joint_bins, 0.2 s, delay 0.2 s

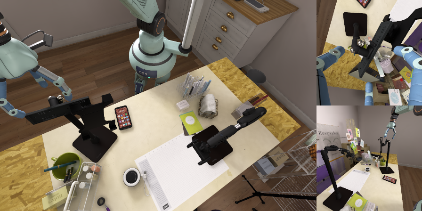R joints 17 30 48 13 89 -61, 589 -121 482, 16 15 -98, 69 69 21, 110, tips 0 -63 147, 55 31 146, -55 31 146. Torso joints 291. Camera 722 208 827, -50 -7 -87, -26 96 7

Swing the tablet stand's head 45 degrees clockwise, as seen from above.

127 127 140 128 117 126 197 128 128 128 128 128 128 128 128 128 128
